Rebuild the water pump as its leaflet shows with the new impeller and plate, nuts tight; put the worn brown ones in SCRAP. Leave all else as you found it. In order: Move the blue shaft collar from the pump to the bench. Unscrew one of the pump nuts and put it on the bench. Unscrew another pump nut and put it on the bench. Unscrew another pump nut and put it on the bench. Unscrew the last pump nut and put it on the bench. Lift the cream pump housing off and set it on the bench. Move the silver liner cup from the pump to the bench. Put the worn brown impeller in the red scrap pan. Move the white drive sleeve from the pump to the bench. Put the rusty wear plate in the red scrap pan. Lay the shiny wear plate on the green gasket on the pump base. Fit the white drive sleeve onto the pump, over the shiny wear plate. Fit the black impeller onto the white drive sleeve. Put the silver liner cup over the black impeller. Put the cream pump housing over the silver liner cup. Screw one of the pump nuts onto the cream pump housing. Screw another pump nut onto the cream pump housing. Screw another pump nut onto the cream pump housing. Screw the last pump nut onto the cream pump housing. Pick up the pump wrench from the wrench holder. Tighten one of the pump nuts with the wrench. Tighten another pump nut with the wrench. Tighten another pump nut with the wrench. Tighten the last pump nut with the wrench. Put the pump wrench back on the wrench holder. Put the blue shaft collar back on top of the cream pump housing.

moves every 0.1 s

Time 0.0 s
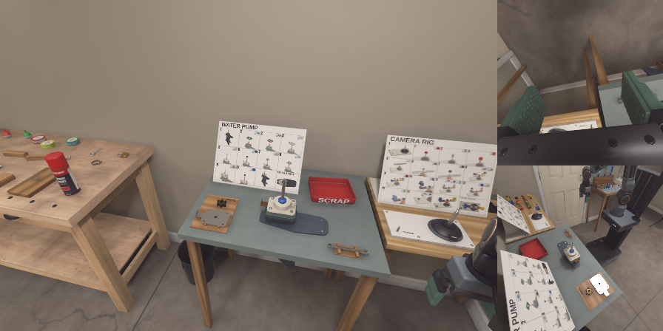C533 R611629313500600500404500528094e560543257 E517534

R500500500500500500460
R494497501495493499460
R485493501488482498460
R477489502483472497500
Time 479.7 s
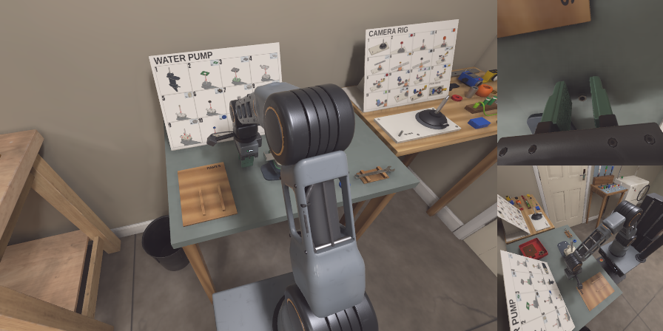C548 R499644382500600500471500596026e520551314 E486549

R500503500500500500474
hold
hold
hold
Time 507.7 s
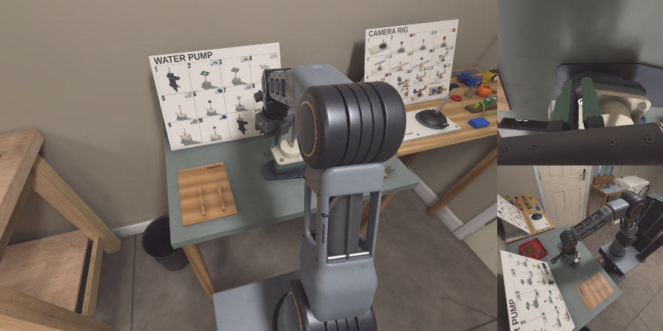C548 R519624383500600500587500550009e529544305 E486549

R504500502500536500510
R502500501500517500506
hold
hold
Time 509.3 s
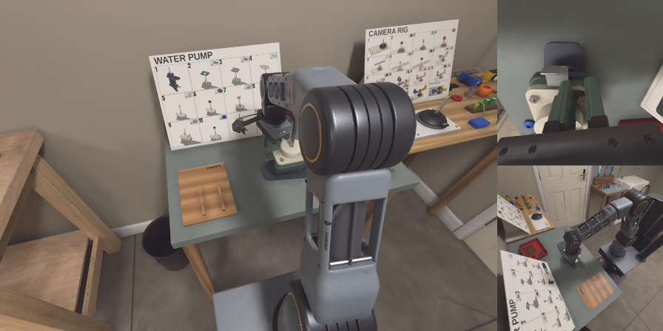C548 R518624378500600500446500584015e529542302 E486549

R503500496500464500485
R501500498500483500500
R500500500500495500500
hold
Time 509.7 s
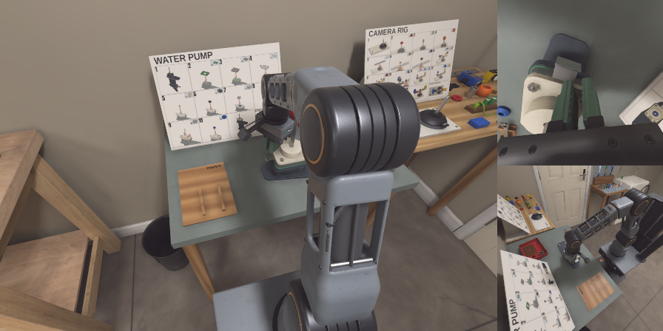C548 R518624378500600500428500569009e529542301 E486549

hold
hold
R499500502500514500500
R498500504500537500500
R497500506500554500500
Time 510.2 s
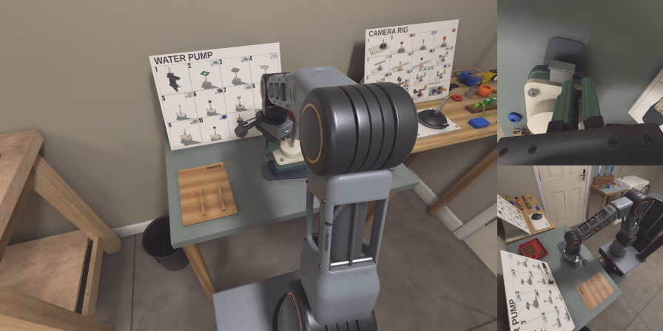C548 R518624378500600500446500584009e529542301 E486549

R498500508500560500500
R500500508500562500500
R502500508500562500500
R503500507500561500500
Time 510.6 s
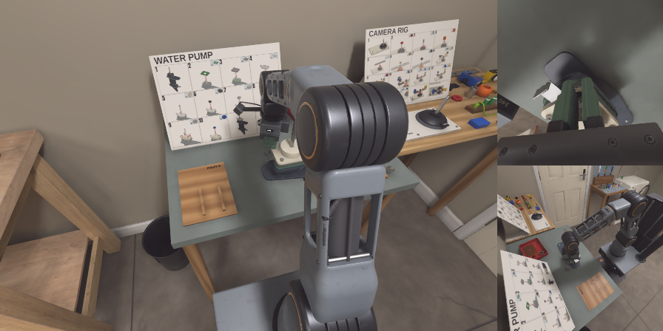C548 R518624381500600499531501595009e529544304 E486549

R505500506501561500500
R506500505501557500500
R506500503500551500500
R504500502500536500510
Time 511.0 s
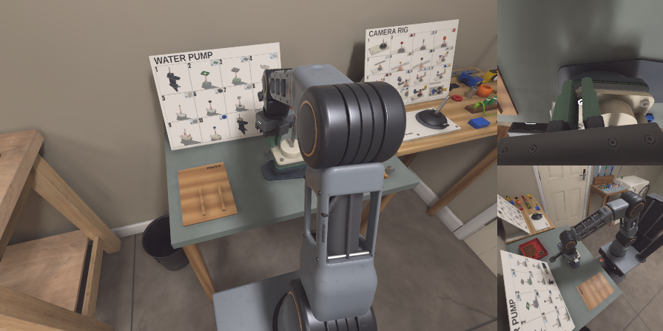C548 R519624384500600500591500542009e529544305 E486549

R502500501500517500506
R501500500
hold
R499500499500486499500
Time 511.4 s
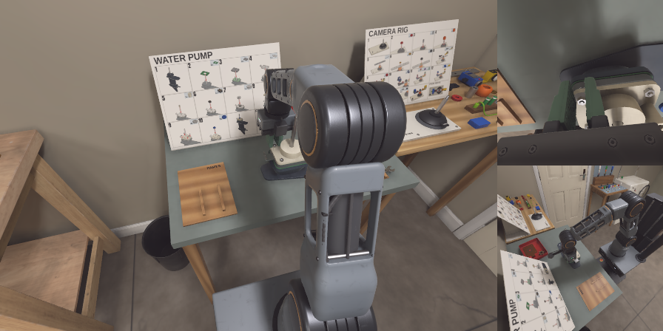C548 R520625384500600500596500528015e530544306 E486549

R496500498500463499500
R494500496500446500500
R494500495500439500500
R496500494500438500500
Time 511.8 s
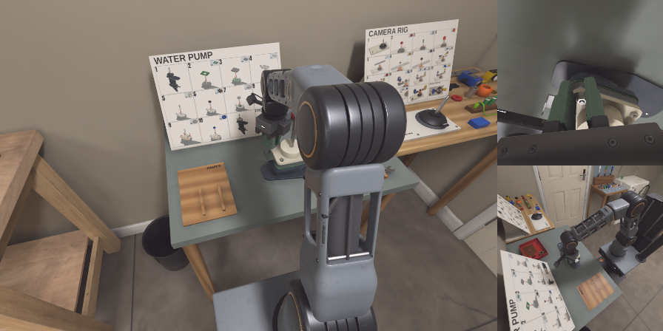C548 R518625382500600500558500582015e529544305 E486549

R497500493500439500500
R499500492500439500500
R501499492500438500500
R502500493500442500500
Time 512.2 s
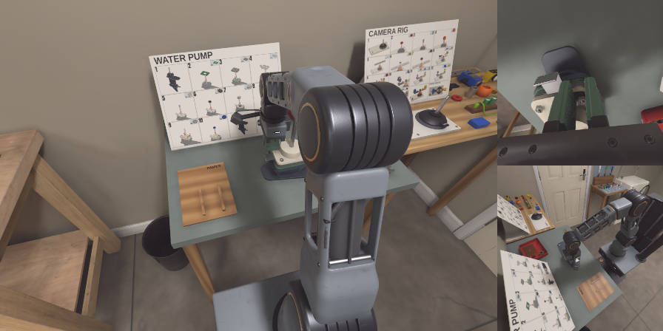C548 R517625379500600500473500596015e529543302 E486549

R503500495500450500500
R503500497500464500485
R502500499500482500500
hold
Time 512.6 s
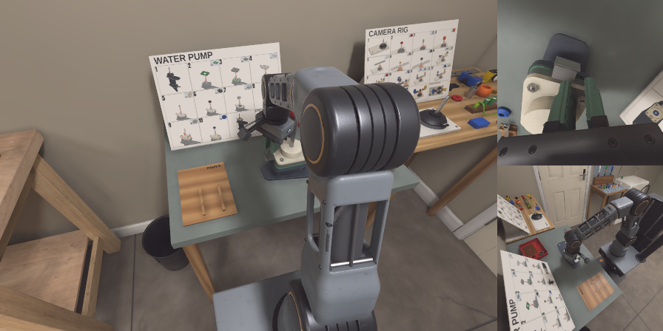C548 R518625378500600500428499569015e529542301 E486549

R500500500
hold
hold
R499500501500514500500
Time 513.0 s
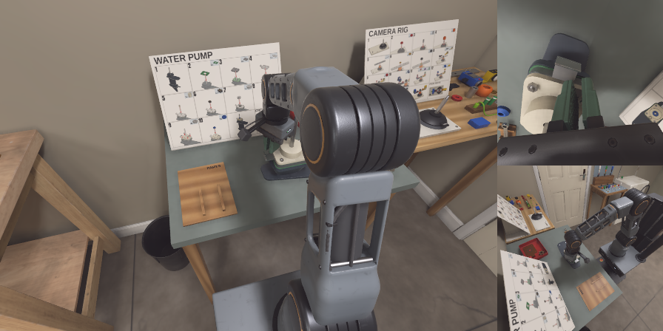C548 R518625378500600500429500570009e529542301 E486549

R497500504500537500500
R497500506499554500500
R498500507500560500500
R500500508500561500500
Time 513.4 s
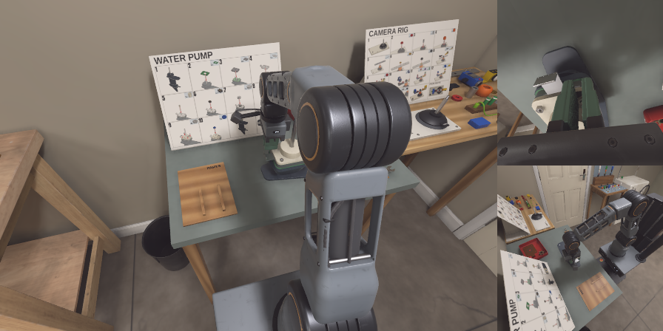C548 R517625380500600500498500600009e529543303 E486549

R501500508501562500500
R503500507501562500500
R504500506500561500500
R505500505500557500500
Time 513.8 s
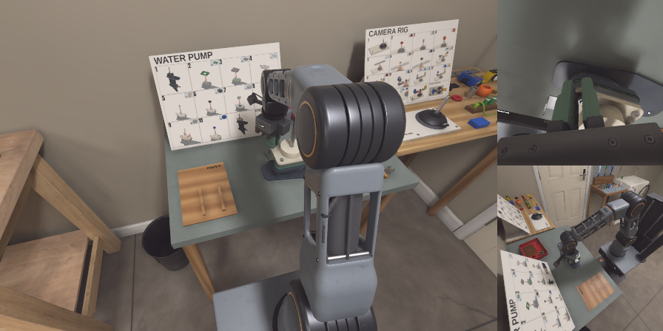C548 R519625383500600500576500565009e529544305 E486549

R505500504500551500500
R504500502500536500500
R502500501500517500500
hold
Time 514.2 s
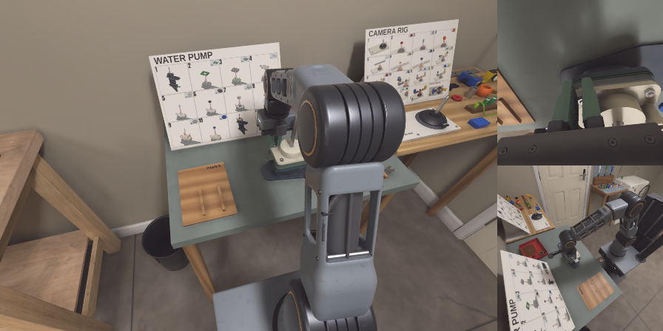C548 R520625384500600500596500528009e529545306 E486549

hold
R500500500500500500510
R500500500500500500506
hold
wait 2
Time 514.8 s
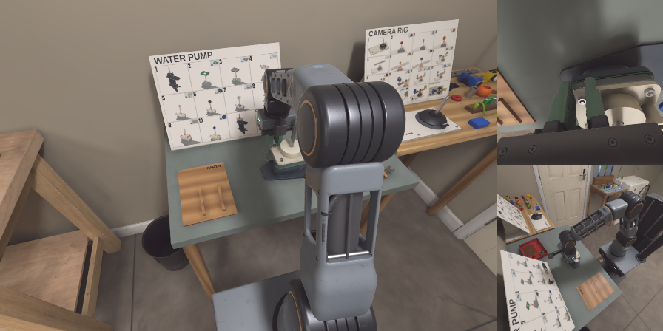C548 R520625384500600500596500528015e529545306 E486549

hold
R500500500500496500500
R498500499500476500500
R495500497500453500500
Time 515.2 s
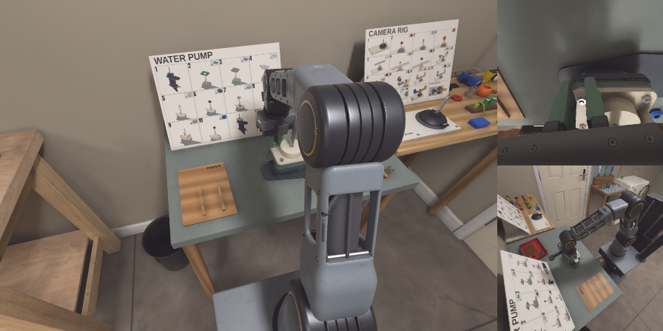C548 R519625383500600500587500549015e529545306 E486549

R494500495501441500500
R495500494501439500500
R497500494500438500500
R498500493500438500500
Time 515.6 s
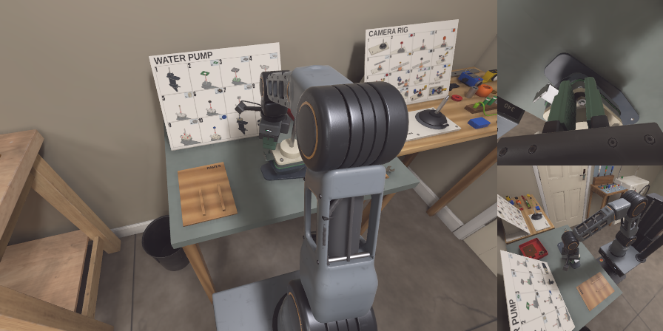C548 R517625381500600500517500599015e529544304 E486549

R500499493500439500500
R502499492500440500500
R503500494500445500500
R503500496500455500485
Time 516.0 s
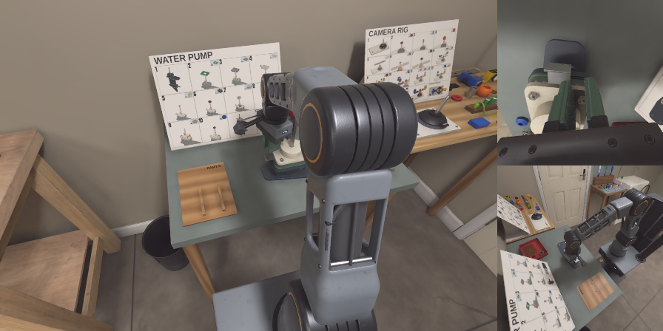C548 R518625378500600500439500580015e529542301 E486549

R502500497500474500500
R501500499500490500500
hold
hold
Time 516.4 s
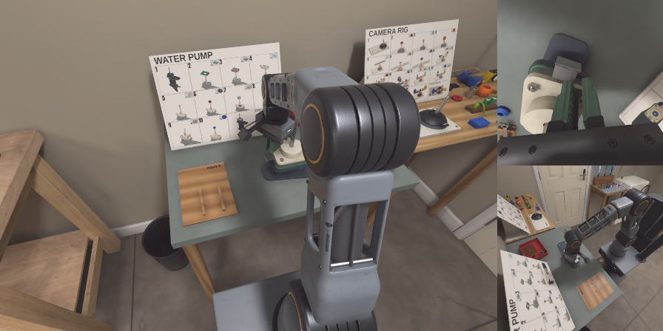C548 R518625378500600500428500569009e529542301 E486549

hold
R500500501500505500500
R498500503500525500500
R497500505500547500500
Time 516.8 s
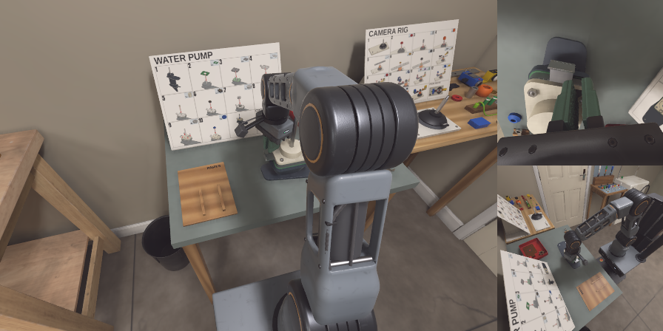C548 R518625378500600500446500584009e529542301 E486549

R497500507500559500500
R499500508500561500500
R501500508500561500500
R502500507500561500500
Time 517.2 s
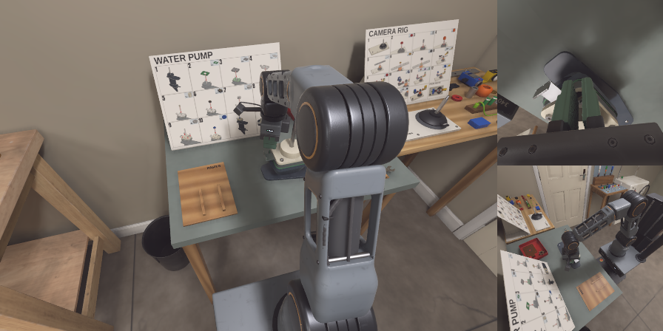C548 R518625381500600500531500595009e529544304 E486549

R504500507500561500500
R505500506500560500500
R506500504500554500500
R505500503500545499510
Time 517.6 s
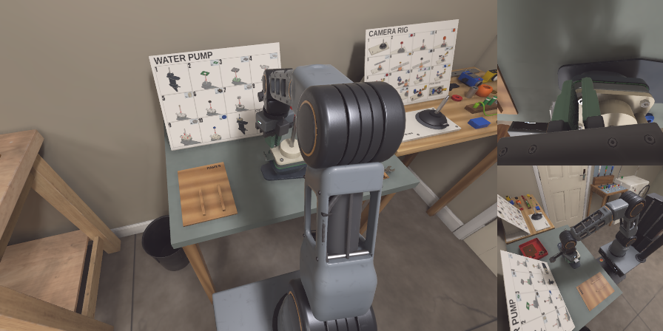C548 R519625383499600500591501542009e529544306 E486549

R503500502500527499506
hold
hold
R500500500
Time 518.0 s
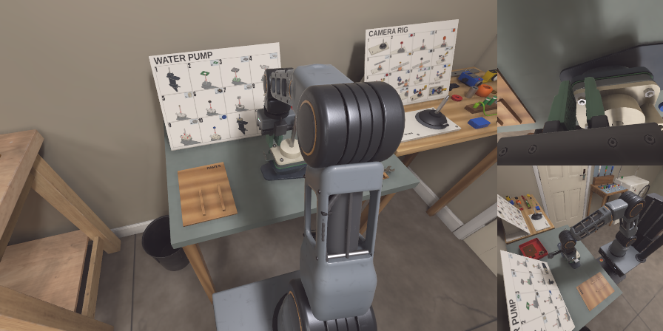C548 R520625384500600500596500528015e529545306 E486549

hold
R500500499500496500500
R497500498500476500500
R495500497500453500500
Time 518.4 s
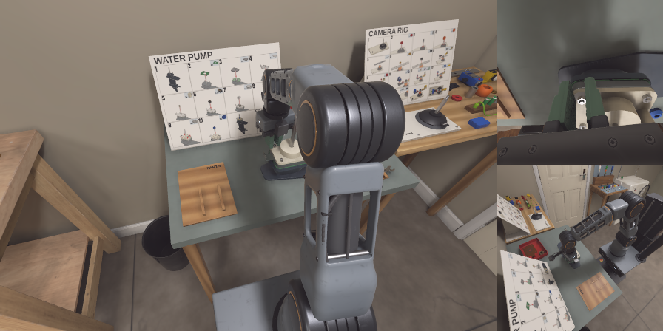C548 R519625383500600500587500549015e529544306 E486549

R494500496500441500500
R495500495500439500500
R497500493500438500500
R498500492500438500500
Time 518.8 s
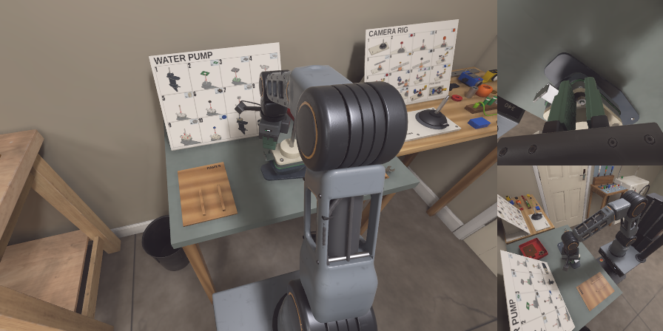C548 R517625381501600500517500599015e529544304 E486549

R500500493500438501500
R502500493500440500500
R503500494500446500500
R503500495500456500485
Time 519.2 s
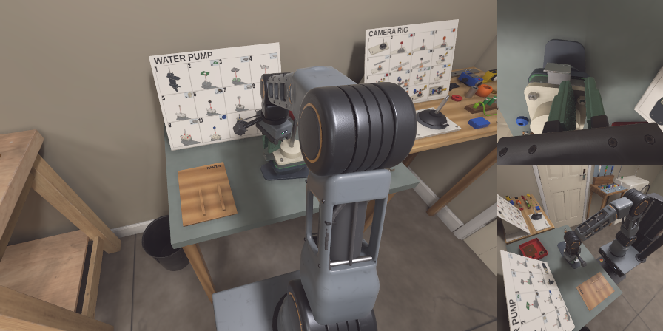C548 R518625378500600500440500580015e529542302 E486549

R502500497500474500500
R501500499500490500500
hold
hold
hold
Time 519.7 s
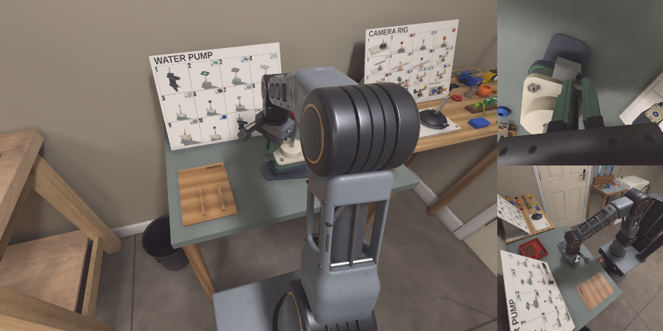C548 R518625378500600500428500569009e529542301 E486549

R500500501500504500500
R499500503500525500500
R497500505500547500500
R498500507500559500500
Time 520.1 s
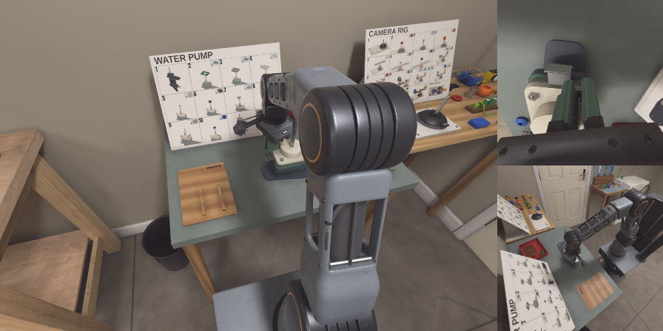C548 R518625379500600500455500589009e529543302 E486549

R499500508500562500500
R501500508500561500500
R502500507500561500500
R504500507500561500500
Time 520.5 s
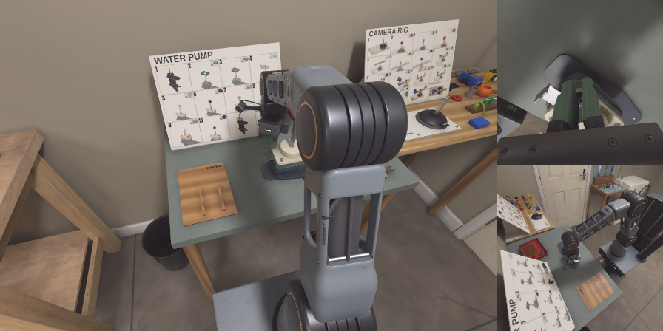C548 R518625382500600500541500591009e529544304 E486549

R505500506500560500500
R506500504500554500500
R505500503500545500510
R504500501500527499506
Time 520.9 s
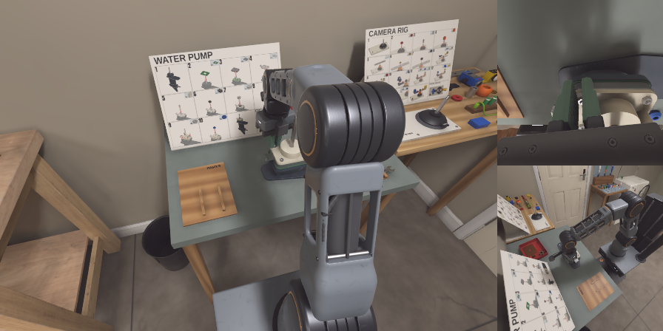C548 R520625384499600500593501536009e529545306 E486549

hold
R501500500500501500500
R500500500
hold
